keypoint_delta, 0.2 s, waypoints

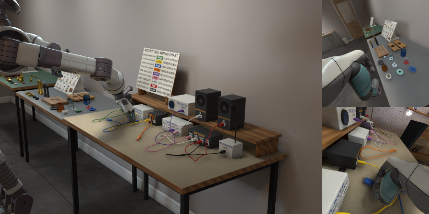R -183 765 2478, 20 97 15, 37 6 -93, 0, tips 24 47 134, 28 66 135, 9 55 79. L -728 535 2825, 20 97 14, 59 0 -81, 11, tips 24 -36 133, 26 -80 135, 8 -54 93. Base. Camera 1571, 0 26 97, 100 0 0

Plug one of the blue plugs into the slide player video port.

R485486506497500501499500502t504526482i505476481m500500500 L500500500t500500500i500500501m500500500 B500500500
